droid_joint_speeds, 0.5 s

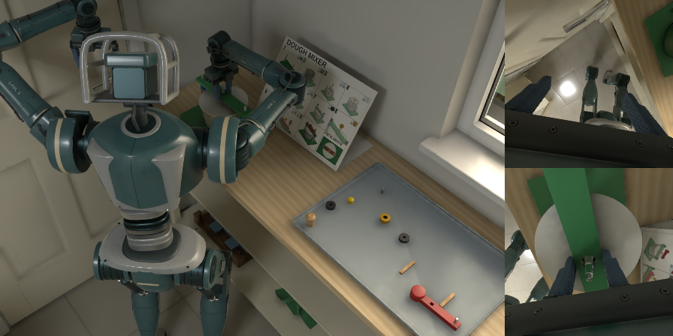R joints 91 32 -85 89 -90 95 10, 505 -138 969, 0 -1 -100, 72 -69 1, 40. L joints 151 47 -119 108 132 -97 53, 357 218 1176, 0 0 -100, 0 -100 0, 110. Torso joints 370. Base. Camera -1006 -391 2203, 68 7 -73, 9 -100 -1

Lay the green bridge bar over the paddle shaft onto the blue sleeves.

[-0.01, 0.00, 0.00, 0.00, 0.00, -0.01, 0.00, 0.52, 0.00, 0.00, 0.00, 0.00, 0.00, 0.00, 0.00, 0.00, 0.000, 0.000, 0.000, 0.000]
